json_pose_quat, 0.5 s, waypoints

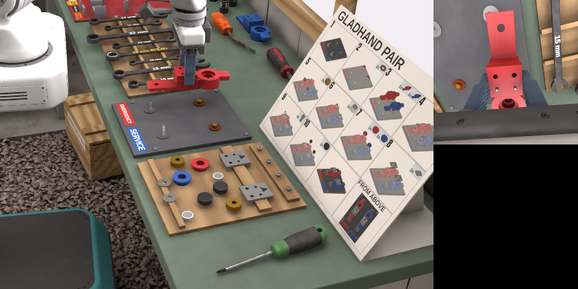R 423 -215 86, 0 0 -100, -2 100 0, 42. Base. Camera 193 -1447 775, 20 80 -57, 98 -20 5
{"arm": {"position": [0.423, -0.215, 0.086], "rotation": [0.002, -0.008, 1.000, 0.001], "gripper": 0.042}, "base": [0.000, 0.000, 0.000]}

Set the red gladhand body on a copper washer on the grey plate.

{"arm": {"position": [0.407, -0.223, 0.071], "rotation": [0.000, -0.070, 0.998, -0.003], "gripper": 0.029}}
